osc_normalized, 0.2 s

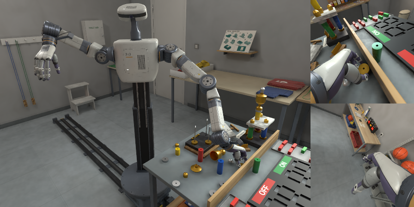R 502 -359 549, 0 0 -100, 100 0 0, 96, tips 15 -12 123, 21 106 124, 4 106 125, -13 107 122, -28 104 102. L 521 608 15, 32 25 -91, 61 -79 0, 22, tips 15 -21 124, 15 -71 125, 6 -44 74, -10 -40 66, -21 -39 60. Base. Camera 1429 166 775, -92 -4 -38, -3 100 -3

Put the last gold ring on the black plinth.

[0.000, 0.000, 0.000, 0.000, 0.000, 0.000, -1.00, 0.000, 0.000, 0.000, 0.000, 0.000, 0.000, 0.000, 0.000, 0.000, 0.000, 0.000, 0.000, 0.000, 0.000, 0.000, 0.000, 0.000, 0.000, 0.000, 0.000, 0.000, 0.87, 0.000, -0.006, 0.000, 0.000, 0.004, -0.005, 0.000, 0.000, 0.000, 0.000, 0.000, 0.000, 0.000, 0.000, 0.000, 0.000, 0.000, 0.000]
